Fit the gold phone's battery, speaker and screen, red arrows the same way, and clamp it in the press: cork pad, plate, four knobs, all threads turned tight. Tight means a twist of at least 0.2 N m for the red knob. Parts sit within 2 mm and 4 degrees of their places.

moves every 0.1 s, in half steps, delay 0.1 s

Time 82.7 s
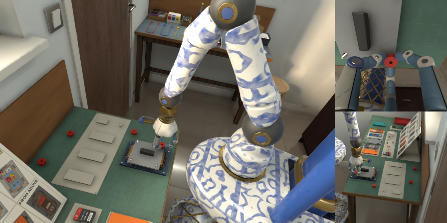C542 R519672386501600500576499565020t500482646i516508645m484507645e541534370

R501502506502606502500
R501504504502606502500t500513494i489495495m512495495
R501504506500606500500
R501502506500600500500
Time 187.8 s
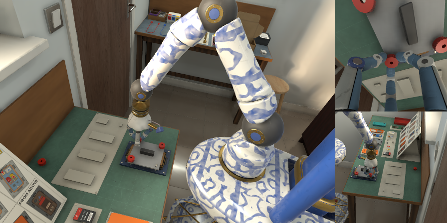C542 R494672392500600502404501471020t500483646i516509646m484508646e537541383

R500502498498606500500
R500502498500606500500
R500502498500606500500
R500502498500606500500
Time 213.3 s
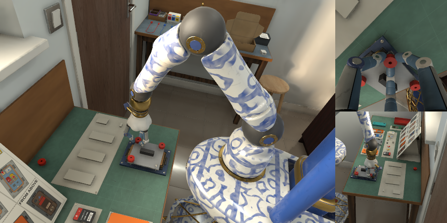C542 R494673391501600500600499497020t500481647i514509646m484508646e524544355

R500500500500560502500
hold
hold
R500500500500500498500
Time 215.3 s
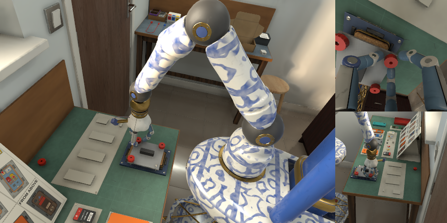C542 R494673391500600501509499600033t500475647i521512646m478512647e529541368

R502500500500400498500
R500500500500398498500
R500498500500398500500
R500498500498400500500
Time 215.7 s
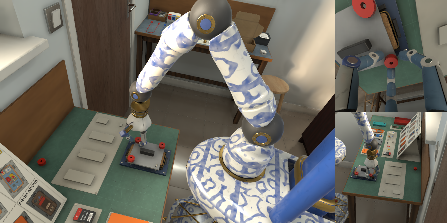C542 R494673391501600501445500584033t500475647i521512646m479512647e531541373

R500500500500400500500
R500500502500400500500
R502500500500400498500
R502500500500400498500
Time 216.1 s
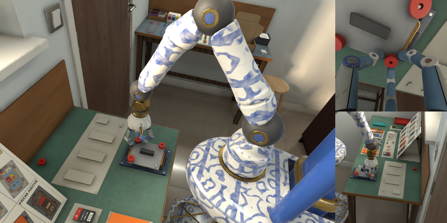C542 R494673392501600501401500513033t500475647i521512646m479512647e535541381

R500500500500400500500
R500500500500406500500
R500500500500442500500
R500498500500480500500
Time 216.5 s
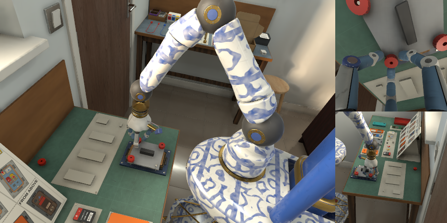C542 R494673392500600501412501452033t500475647i521512646m479512647e537542387

hold
R500500500
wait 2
Rt500505500i496498500m505497500
R500500500500502500500
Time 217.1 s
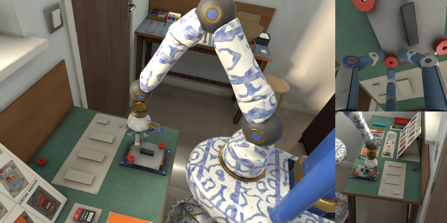C542 R494673392500600501413501451033t500475647i521512646m479512647e537542387

R500500500498506500500t500505500i496498500m505497500
R498500500498510500500t500505500i496498500m505497500
R498500500500520500500t500501500i496498500m505497500
R500500500500534500500t500502500i499499500m502499499
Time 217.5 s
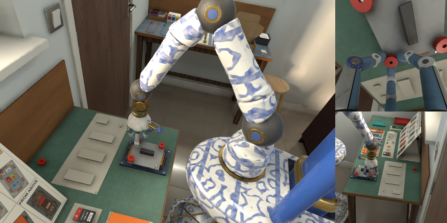C542 R494673392500600500410501456023t500480647i517510647m484509647e537542386

R500500500500556500500t500507497i492495496m508495495
R500500500500576500500t500514493i485492491m515491490e491498483
R500500500500584500500t500516492i481489489m519488488
R500500500500584500500t500516492
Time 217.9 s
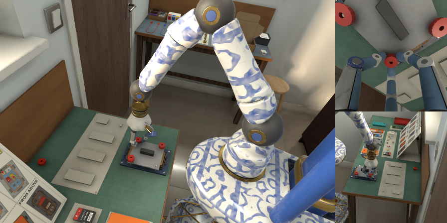C542 R494673392501600500400501501020t500481647i516509646m485509646e535542383

R498498500500584500500
R498498500500584500500i483490490
R498498500500584500500m517488489
R498498500500582500500
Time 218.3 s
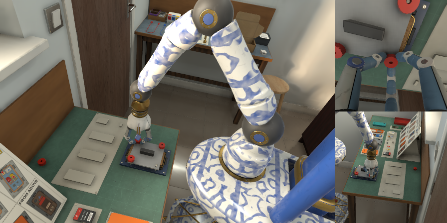C542 R494673392501600500416501554020t500482646i516509646m485509646e533541379

R498498500502572500500
R498498500502562500500
R498498500500548502500
R498498500500534502500
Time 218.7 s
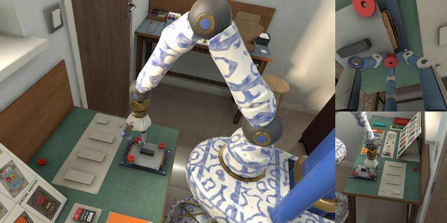C542 R494673391501600500461500592020t500482646i515509646m485508646e531541373

R498498500500530500500
R498498500500528500500
R498498500500528500500
R498498500500528500500
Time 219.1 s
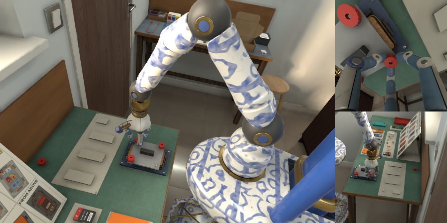C542 R494673391501600500481500598020t500482646i515509646m484508646e530541371

R498498500502528502500
R498498500502528502500
R498498500500528500500i485489490m519490489
R498498502500528500500
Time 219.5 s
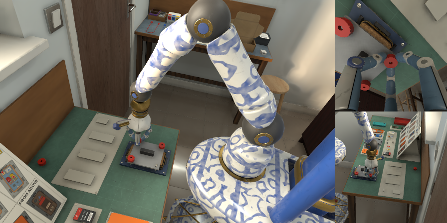C542 R494673391501600501506499600020t500482646i515510646m484508646e529541369

R498498502500528500500
R498498500500528500500
R498498500500530500500
R498498500500528502500
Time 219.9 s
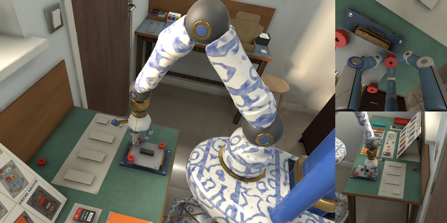C542 R494673391501600500528500596020t500482646i516509646m485509646e528542367

R498498502502516502500
Rm517487489
hold
hold
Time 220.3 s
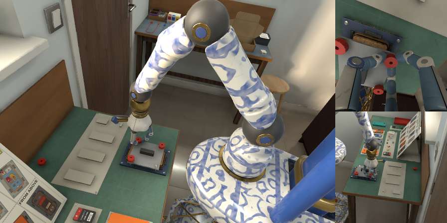C542 R494673391501600501538499593020t500482646i516509646m485509646e528542366

R498498500500508500500
R500500500500516500500i484491491
R500498502500520500500
R500498502500522500500
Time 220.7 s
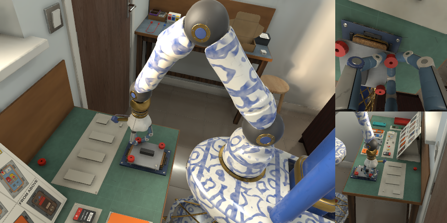C542 R494673391501600501545499589020t500482646i516509646m485509646e528542365

R500498502500524500500
R500498502500528500500
R500498502500530500500
R500498502500528502500i483492491m516486490
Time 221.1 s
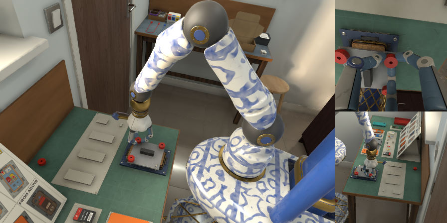C542 R494673391501600500559499580020t500481646i516508646m486510646e527542364

R500498502502528500500
R500498500502528500500i482494491m515484490
R500498500500528500500
R500498502500530500500
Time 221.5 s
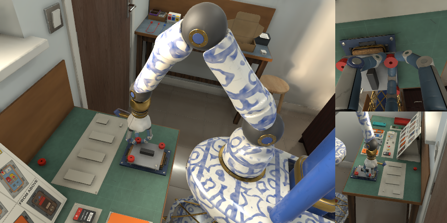C542 R494673391501600501577499564019t500482646i517506646m486510646e526542361

R500498502500530500500
R500498502500530500500i481496491m514483489
R500498502500528500500
R500498502502528502500
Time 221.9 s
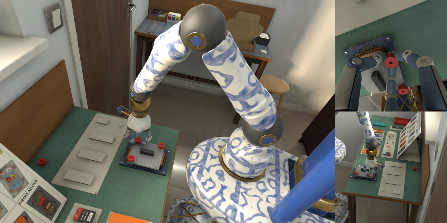C542 R494673391501600500589499545019t500482646i517506645m486510646e525543359

R500498502502530502500i481498491m514482489
R500498502500530500500
R500500502500530500500
R500500502500528500500
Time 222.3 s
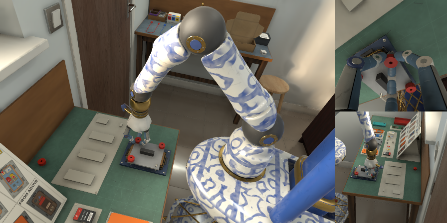C542 R494673391501600500597499525019t500482646i516506645m486510646e524544357

R500498502500518500500i480499491m513480489
hold
hold
R500492502t500512494i487496494m513488492
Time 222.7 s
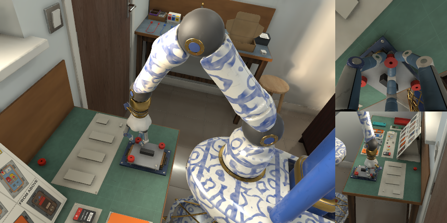C542 R494673391501600500599499515020t500482646i516507645m485510647e524544356

R498482500500498500500t500504498i495500498m504495498
R489472498503482506500t500499500i501500500m500501500
R478468492506460511500m500500499
R463478486509434517500t500496501i503500500m500500499
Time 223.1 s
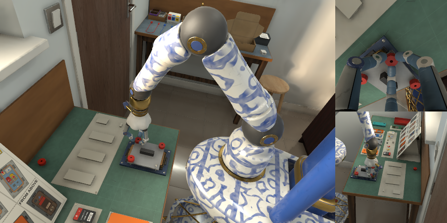C542 R493670391499600501598501520021t500483646i516508646m483511648e526542356

R450492482514414520500t500493501i506504501m494503500
R446496481520406523500t500493500i506505501m493503500
R446496481524406520500t500495500
R446496481525404518500i502503500
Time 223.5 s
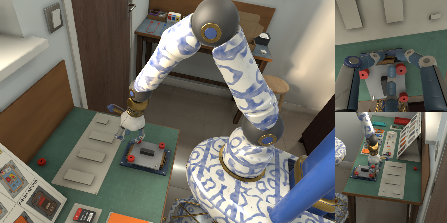C542 R481667387480598507562507578033t500475647i521511646m479513647e532538362

R444498479527404516500t500499500i501502500
R444500479530406511500
R442500480534408508500
R442500480536408506500
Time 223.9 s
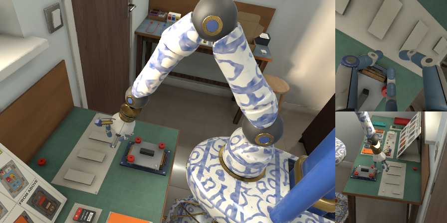C542 R470667384467594508503493600036t500474646i523513646m478513647e531539366

R444500479535408504500
R444500479536408500500
R442502482538408497500
R442502480538408496500
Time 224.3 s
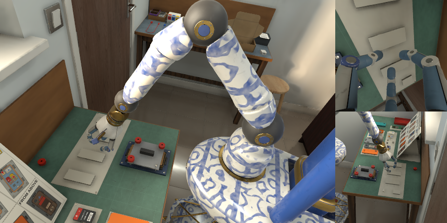C542 R456667379460591507433465566036t500474646i523513646m477513647e526544367

R440502480538408496500
R442502482537408494500e478532528
R442504482537410492500
R440502482535410490500
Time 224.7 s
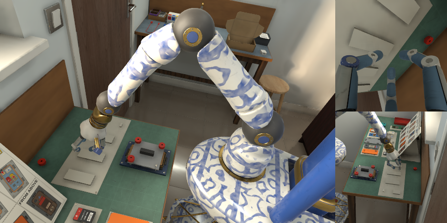C542 R443668374461592505408461496036t500474646i523513646m477513647e520551372

R440502480535408490500
R442504482535406490500
R442506480532406488500
R440508482531406489500
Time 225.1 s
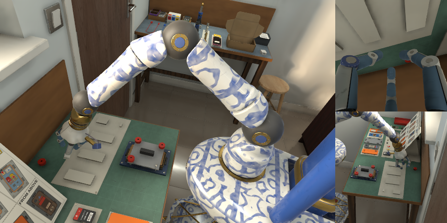C542 R430669370466594503433479429036t500474646i523513646m477513647e514564379

R440508482529406489500
R442510482527404489500
R444514481525406492500
R453520486521424494500
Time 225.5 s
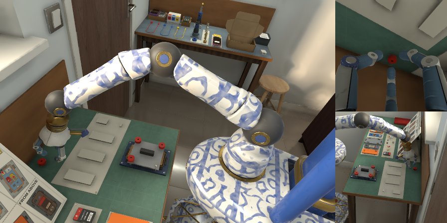C542 R418671367474596502488498401037t500474646i523513646m477513647e508577380

R466522490516446497500
R481512495508470501500
R493502497
hold
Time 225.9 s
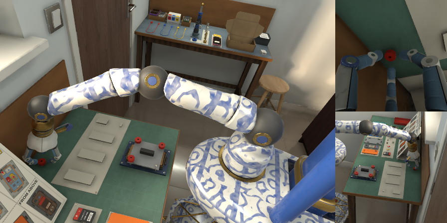C542 R411675364477597502530509405037t500474646i523513646m477513647e502591375

R500500500
R498502500
R492508501
R488516500
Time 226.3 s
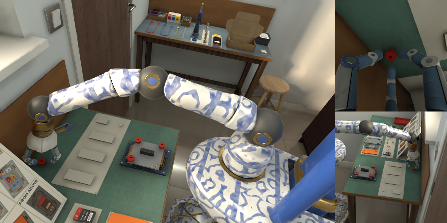C542 R410675364476597502530509405037t500474646i523513646m477513647e502592374

R492520499
R498518498
R500514500
R500510500
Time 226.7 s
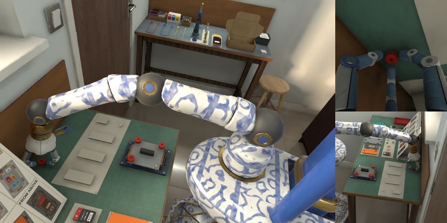C542 R409679364476597502530509405037t500474646i523513646m477513647e501596372

R500506500
hold
hold
Rt500505500i497498501m504497500
hold
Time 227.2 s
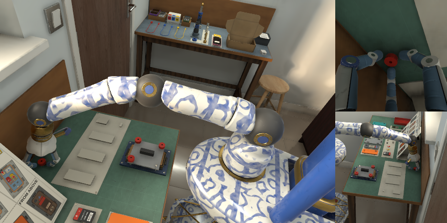C542 R409680364476597502530509405036t500474646i522513646m477513647e501596372

Rt500505500i496498500m505497500
Rt500505500i495497500m505497500
Rt500505500i495497500m505497500
Rt500505500m505497500
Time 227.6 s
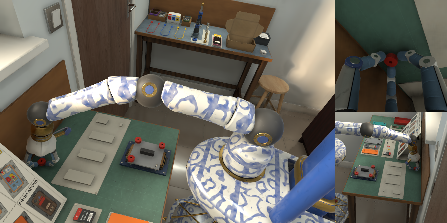C542 R409680364476597502530509405025t500480647i518510647m482510647e501596372

Rt500502499i498499499m503498498
Rt500505498i494497497m507496496
Rt500508495i490494494m511494493
Rt500509496i489494494m512493494
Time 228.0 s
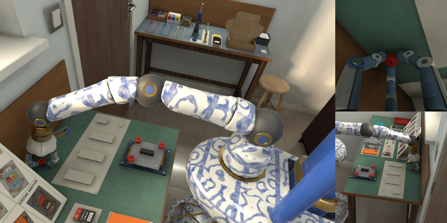C542 R409680364476597502530509405023t500481647i517510647m483510647e501596372

R500498500
R500494502
R502488502i490494495m511494495
R504482499
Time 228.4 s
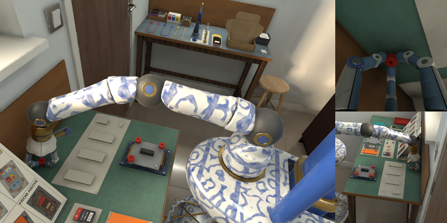C542 R409679364476597502530509405021t500482646i516510646m484509646e501595373

R504484499
R504492499t500507497i492495496m509495496
Rt500505498i494496497m508496497
hold
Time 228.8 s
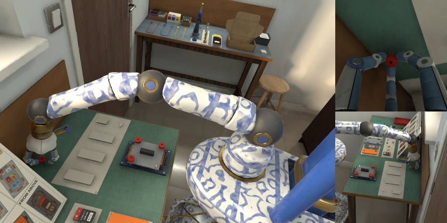C542 R410677364476597502530509405021t500482646i516510646m484509646e502593373

hold
R502492502
R508484501500496500500
R522478500500492502500
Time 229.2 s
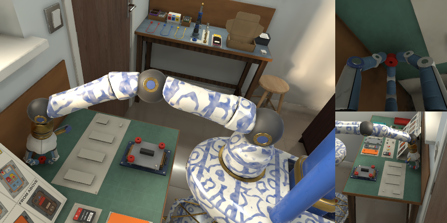C542 R410676364476597502530509405021t500482646i517510646m484509647e502592374

R536476500501486506500
R553474501503480508500
R569476500504474510500
R583478500504470511500e557416551
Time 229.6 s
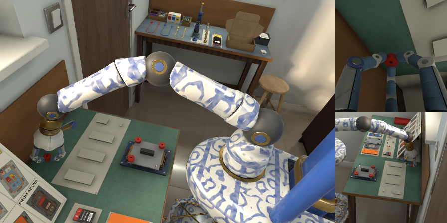C542 R417672364472596501539512409021t500482646i517510646m484509647e507579381

R595478500506466513500t500507497i492495496m509494495
R601480499508462513500t500508497i490494496m510494495
R606484500508462513500t500508496i490494495m511493494
R606488500510462510500
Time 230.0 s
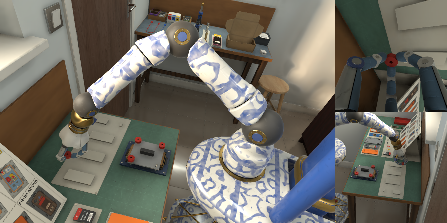C542 R437667364463593498559522422021t500482646i517510646m484509646e521560389

R603490498512462508500m511494495
R603492498511462504500
R603492498510462500500e552450483
R603494498509462494500e556468517
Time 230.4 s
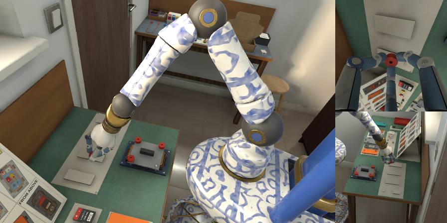C542 R462664364458590493578532447021t500482646i516509646m484509646e536541382

R601496499508462488500
R600498501507460481500
R600498501503458473500
R597496499499456472500
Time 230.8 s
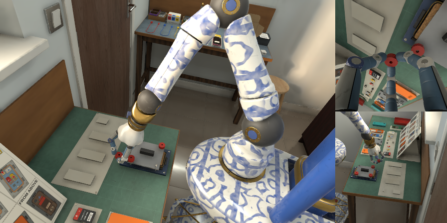C542 R482663364467594489591528470021t500482646i516509646m484509646e546539392

R595496498497456472500
R587498499496462478500
R575500499496468487500
R559504498495474495500
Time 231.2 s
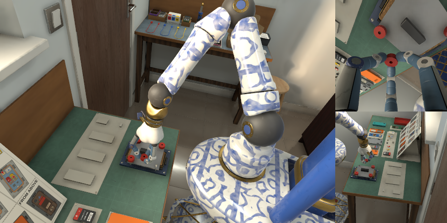C542 R506663364492598481600509502021t500482646i516509646m484509646e561546410

R540506499498482498500
R520504501t500506498i492494496m509494496
R506500501500496500500t500505499i493495497m507495497
Rt500505498
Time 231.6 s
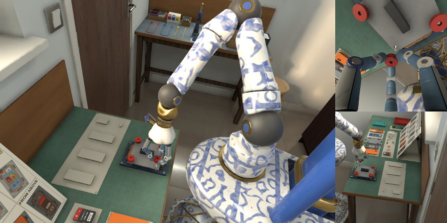C542 R514664363495598479599508512021t500482646i516509646m484509647e564547412

R500500500500500498500m507496497
hold
R498500500
hold
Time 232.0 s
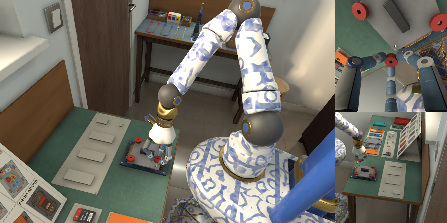C542 R514664363496598479599507513021t500481646i517509646m484509647e564547412

R501510504
R503522508502500500500
R503524504
R502524500502500500500
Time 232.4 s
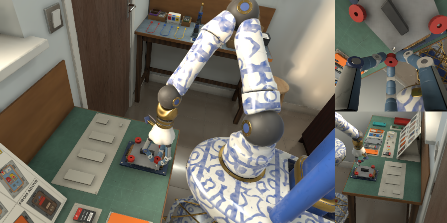C542 R514667364496598480599507513021t500481646i517509646m484509647e562548412

R502520500
R500514500
R500512500
R500510500
